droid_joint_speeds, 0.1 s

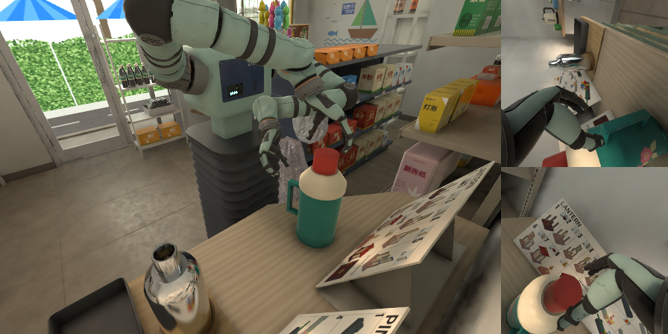R joints 110 50 -98 114 -131 74 -112, 465 -56 313, 0 0 -100, 99 12 0, 81, tips 13 -9 104, 18 88 105, 3 87 105. L joints 69 19 -84 123 43 -103 59, 343 -86 194, 69 17 -71, -23 97 0, 49, tips 13 -9 105, 18 -70 106, 4 -70 105. Torso joints 393. Base. Camera 746 -506 559, -68 52 -53, 63 78 -4

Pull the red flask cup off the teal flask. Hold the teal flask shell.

[0.01, 0.01, 0.00, 0.02, 0.00, 0.01, 0.01, 0.00, 0.000, 0.000, 0.000, 0.000, 0.000, 0.000, 0.000, 0.000, 0.000, -0.02, 0.04, -0.01, 0.05, -0.02, 0.00, 0.00, 0.39, 0.000, 0.000, 0.000, 0.000, 0.000, 0.000, 0.000, 0.000, 0.000, 0.000, 0.000, 0.000, 0.00]
